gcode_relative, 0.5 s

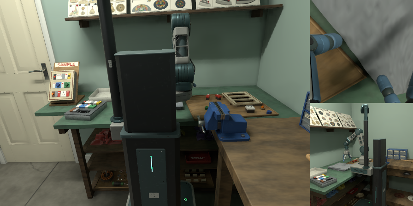R 446 -134 101, 0 -1 -100, 97 23 0, 85, tips 0 -52 158, 124 0 138, 0 52 157, -124 0 138. Base. Camera -894 -99 539, 92 10 -37, 8 -100 -6

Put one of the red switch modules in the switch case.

G91 G1 X12.5 Y-135.1 Z-0.1 A-1.2 B-0.1 C5.4 S85.2
